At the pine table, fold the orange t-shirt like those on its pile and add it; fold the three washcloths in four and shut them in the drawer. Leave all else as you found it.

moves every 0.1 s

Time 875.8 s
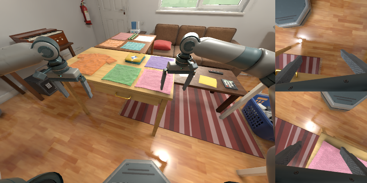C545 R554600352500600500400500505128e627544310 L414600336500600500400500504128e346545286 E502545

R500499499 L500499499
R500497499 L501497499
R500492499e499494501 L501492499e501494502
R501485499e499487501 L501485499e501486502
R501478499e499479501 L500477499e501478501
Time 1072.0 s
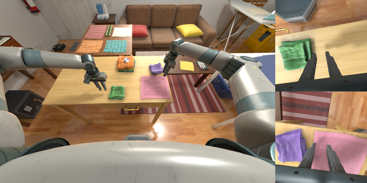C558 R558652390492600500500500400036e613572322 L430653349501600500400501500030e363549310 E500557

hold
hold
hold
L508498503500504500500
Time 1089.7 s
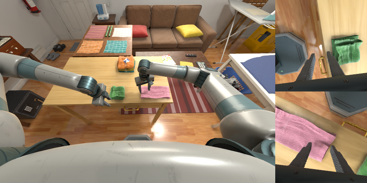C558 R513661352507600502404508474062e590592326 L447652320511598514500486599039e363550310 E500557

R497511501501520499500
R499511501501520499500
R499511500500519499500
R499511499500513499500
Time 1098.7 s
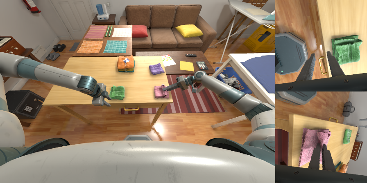C557 R553660352421561500439421500008e641600277 L447652321511598514500486599039e363550310 E500557

R501505499501500506500
hold
hold
R500499499
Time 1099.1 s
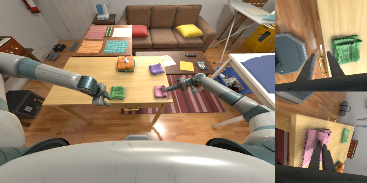C557 R553662352418557501443418500008e640602276 L447652321511598514500486599039e363550310 E500557

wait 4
R499498499
hold
hold
hold
R499497499499500500510
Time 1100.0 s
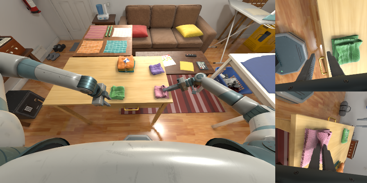C557 R553661352418557501443418500010e640602276 L447652321511598514500486599039e363550310 E500557

R498495499499500500522
R497494500
R497494499500500499500
R503497499501500495500
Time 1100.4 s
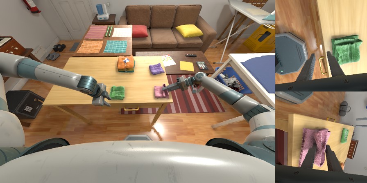C557 R553660352418558500442418501030e640602276 L447652321510598514500486599039e363550310 E500557

R509500499501500489500
R514502499500500485500
R516502500500500484500
R517503499500500483500
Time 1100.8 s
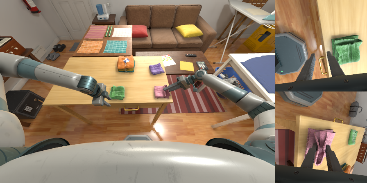C557 R557661352429571500429429500030e643597278 L447652321510598514500486599039e363550310 E500557

R517503500500500483500
R517503500500500483500e503484511
R517503499500500483500
R517503499500500483500
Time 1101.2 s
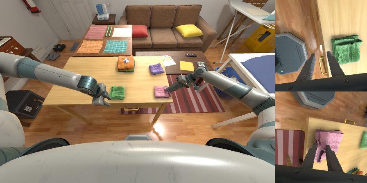C557 R562662352443582500418443500030e644591280 L447652321510598514500486599039e363549310 E500557

R517502499500500483500
R516502499500500483500
R516503500500500483500
R516503499500500483500
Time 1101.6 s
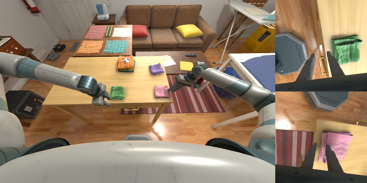C557 R569663352462593500407462501030e644588284 L447652321510598514500486599039e363549310 E500557

R516502500500500484500
R513496499500500485500
R509488499500500485500
R506482499500500484500
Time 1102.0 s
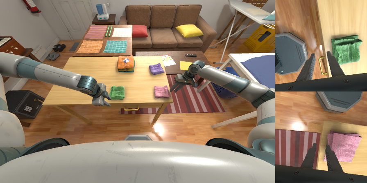C558 R573662352480598500402480501030e642586288 L447652321510598514500486599039e363549310 E500557

R505478499500499484500
R506478499500500484500
R506480499500500486500
R504486500500500490500
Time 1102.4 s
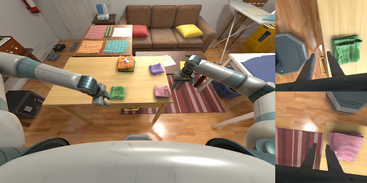C558 R575656352496600500400496501030e639584294 L447652321510598514500486599039e363549310 E500557

hold
hold
hold
hold
L509501499501500500500
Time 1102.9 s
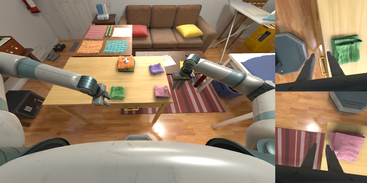C558 R575654352500600500400500501030e638583296 L447652321511598514500486599039e363549310 E500557

L518503498502500500500
L526505497503500500500
L529506497504500501500
L531507496505499501500
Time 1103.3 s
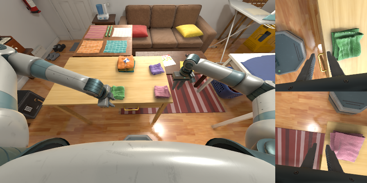C558 R575654352500600500400500501030e638583296 L455654320510598517500483598039e370553316 E500557

L532508495506499501497
L532511494507499501500
L532512494507500501500e542526523
L531513494508500500500
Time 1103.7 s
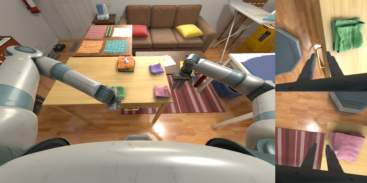C558 R575654352500600500400500501030e638583296 L466657318508597525499475597036e383563325 E500557

L529514493508500500500
L527516492509499501500
L525517493509499501500
L522518493510499501500
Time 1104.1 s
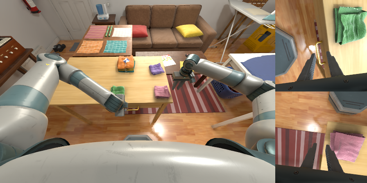C558 R575654352500600500400500501030e638583295 L476663316507594535499465594036e397574329 E500557

L519519493510499501497
L516519493510499501500e534534500
L513519494510499501500e532531498
L510519495511499501500
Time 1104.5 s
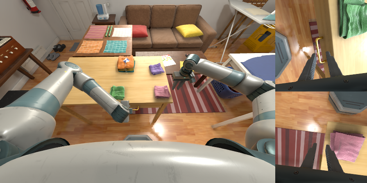C558 R575654352500600500400500500030e638583295 L481670314505589546498454589033e409586330 E500557

L508519496512499501500
L506518497512499501500
L505517497512499502497
L503516498512499502500
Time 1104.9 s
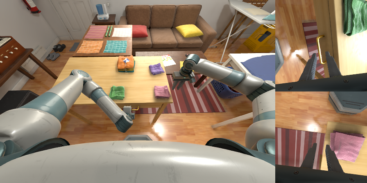C558 R575654352500600500400500501030e638583296 L483676314503583556498444583030e418597327 E500557

L502515499512499502500
L501514500513499502500e513528486
L501512501513499501500e506529482
L500511503e497524483
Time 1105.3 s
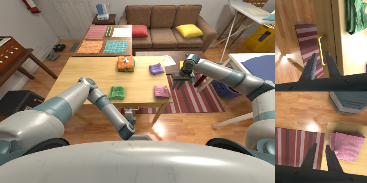C558 R575654352500600500400500501030e638583296 L484681314501573568499432573030e423607322 E500557

L499510506e490515487
L498511510e484511489
L499512513501500500500e481510488
L499514513e480512486
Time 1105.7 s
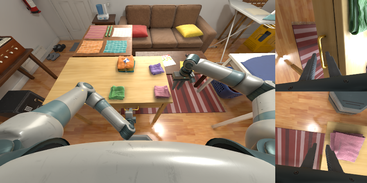C558 R575654352500600500400500500030e638583296 L484686318500571571498429571030e419613317 E500557

L499513514e481511486
L499512512e483510487
L499510511e487507490
Le492504494
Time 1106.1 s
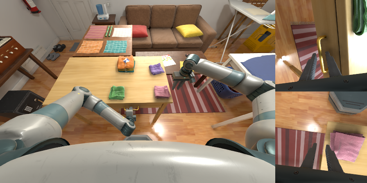C557 R575654352500600500400500500030e638583296 L484690322500571571499429571030e414616313 E500557

L500503503
hold
hold
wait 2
L499499499500500500470
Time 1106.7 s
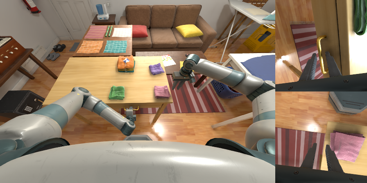C557 R575654352500600500400500501030e638583296 L484691323500571571499429571030e413617312 E500557

hold
hold
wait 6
L499499497
L499499494499501500500
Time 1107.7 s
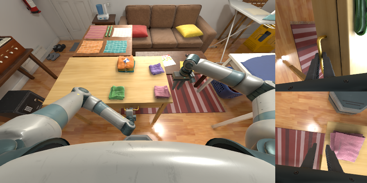C558 R575654352500600500400500501030e638583296 L484691322500571571498429571011e413617312 E500557

L499499489
L500499485498501500500
L500499479497501501500
L500499476496501501500
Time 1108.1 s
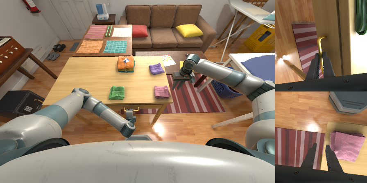C558 R575654352500600500400500501030e638583295 L484691319500571570498430571011e413618310 E500557

L500499474495501501500
L500499473
L500499472495501501500e503506495
L500499470495501501500e504506495
